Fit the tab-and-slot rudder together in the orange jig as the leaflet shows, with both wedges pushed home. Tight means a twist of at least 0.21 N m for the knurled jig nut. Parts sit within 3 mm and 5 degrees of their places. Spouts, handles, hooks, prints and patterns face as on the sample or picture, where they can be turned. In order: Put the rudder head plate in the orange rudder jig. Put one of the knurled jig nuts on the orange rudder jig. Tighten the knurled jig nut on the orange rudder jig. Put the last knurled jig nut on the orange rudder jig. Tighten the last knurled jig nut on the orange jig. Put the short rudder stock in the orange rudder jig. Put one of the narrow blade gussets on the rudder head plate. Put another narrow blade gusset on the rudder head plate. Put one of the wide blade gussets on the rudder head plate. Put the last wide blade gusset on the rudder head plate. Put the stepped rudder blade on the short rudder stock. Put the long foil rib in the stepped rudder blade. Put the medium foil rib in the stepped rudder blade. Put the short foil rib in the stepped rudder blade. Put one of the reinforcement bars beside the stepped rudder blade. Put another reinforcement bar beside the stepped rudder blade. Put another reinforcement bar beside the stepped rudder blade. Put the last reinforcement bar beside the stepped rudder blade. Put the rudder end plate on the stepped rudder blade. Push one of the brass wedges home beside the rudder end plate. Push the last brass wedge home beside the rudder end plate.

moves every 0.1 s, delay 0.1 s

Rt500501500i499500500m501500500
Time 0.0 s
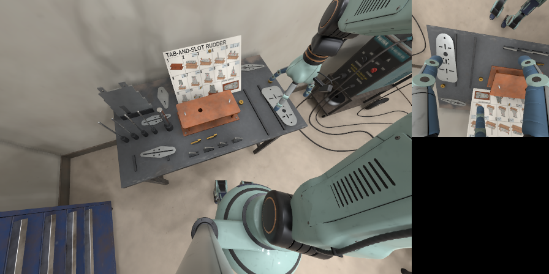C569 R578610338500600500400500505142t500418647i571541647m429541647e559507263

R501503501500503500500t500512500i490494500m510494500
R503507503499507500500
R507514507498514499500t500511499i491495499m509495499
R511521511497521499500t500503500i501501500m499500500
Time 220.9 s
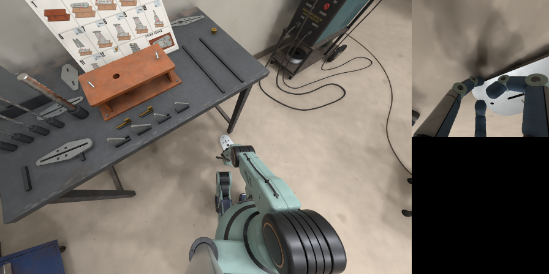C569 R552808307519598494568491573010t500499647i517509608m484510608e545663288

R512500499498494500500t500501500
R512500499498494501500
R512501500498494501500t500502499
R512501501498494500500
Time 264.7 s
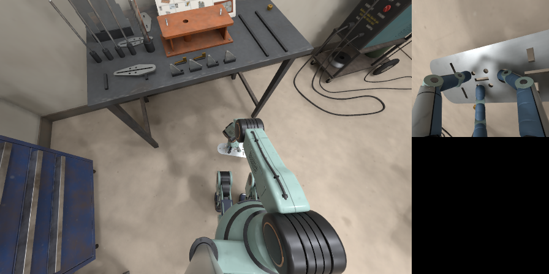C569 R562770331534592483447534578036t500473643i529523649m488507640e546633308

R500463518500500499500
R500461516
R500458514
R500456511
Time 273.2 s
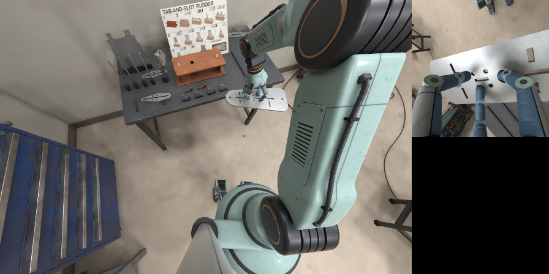C569 R563640357535592483447534578035t500473643i529522649m488507640e549529298

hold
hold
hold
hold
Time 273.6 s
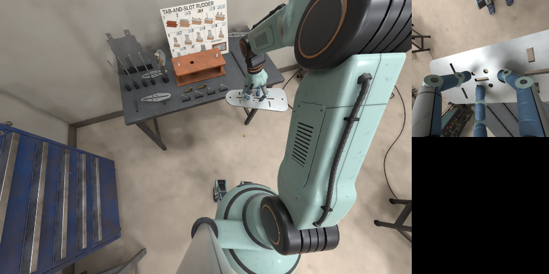C569 R563640357535592483447534578035t500473643i529522649m488507640e549529298

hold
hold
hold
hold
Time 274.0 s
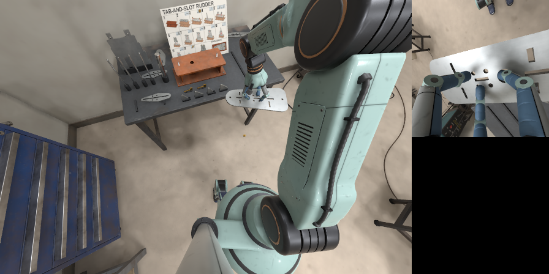C569 R563640357535592483447534578035t500473643i529522649m488507640e549529298

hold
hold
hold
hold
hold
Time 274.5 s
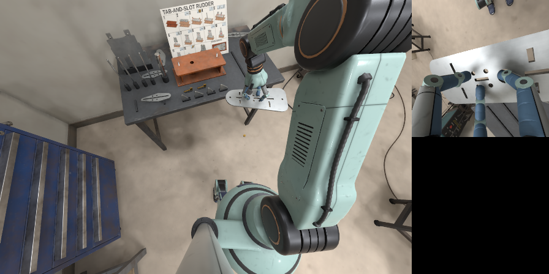C569 R563640357535592483447534578035t500473643i529522649m488507640e549529298

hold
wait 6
B503501501
B510502505
B519503510
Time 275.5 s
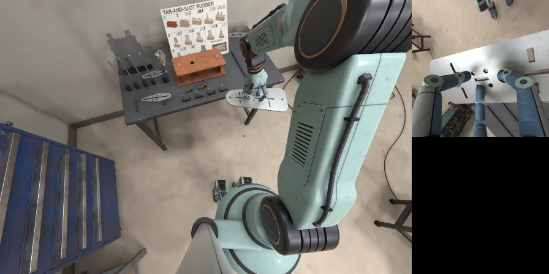C569 R563640357535592484447534578035t500473643i529522649m488507640e549529298

B529505516
B538508521
B545510525
B552511528
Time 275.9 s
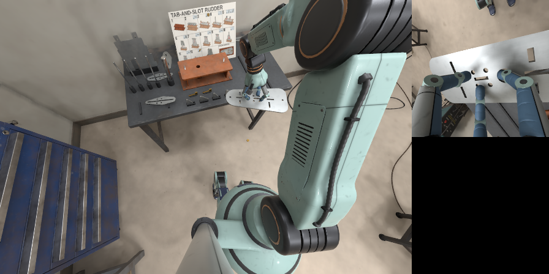C569 R563640357535592484447534578035t500473643i529522649m488507640e549529296

B558512531
B562513533
B565514535
B566514537
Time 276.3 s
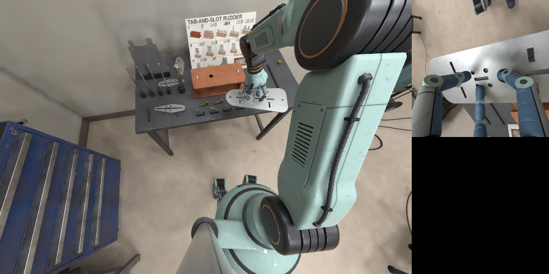C569 R563640357535592484447534578035t500473643i529522649m488507640e550529294

B566514537
B566514536
B564514534
B560513533
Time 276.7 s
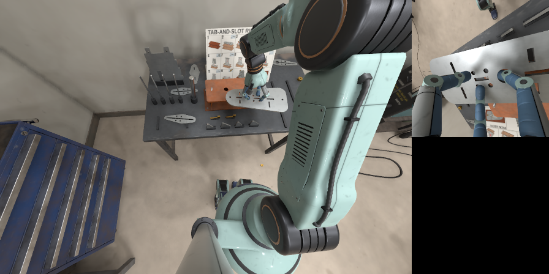C569 R563640357535592483447534578035t500473643i528523649m488507640e550529294

B555512530
B547510526
B541508523
B532506518
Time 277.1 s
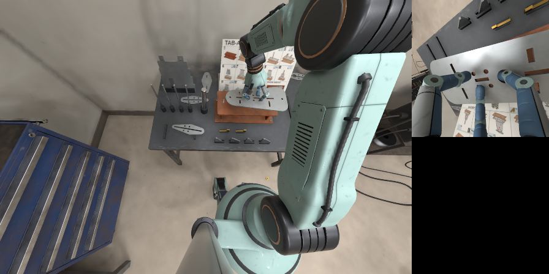C569 R563640357535592483447534578036t500473643i528523649m488507640e550529295

B524505513
B514503508
B506501503
hold
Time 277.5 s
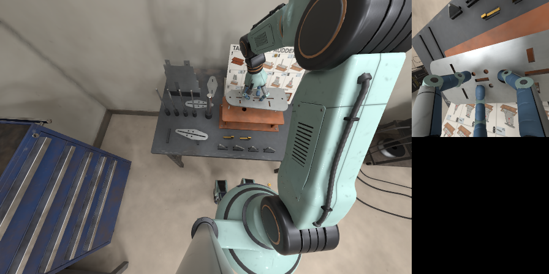C569 R563640357535592483447534578036t500473643i528523649m488507640e549529297

hold
hold
hold
R500500500500500500500
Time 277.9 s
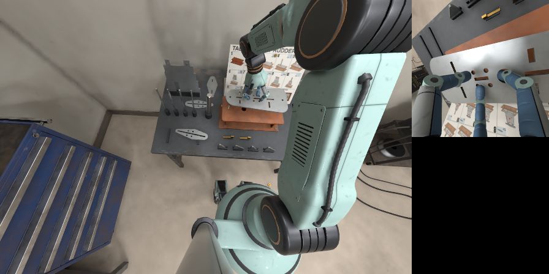C569 R563640357535592483447534578036t500473643i529523649m488507640e549529298

hold
hold
hold
hold
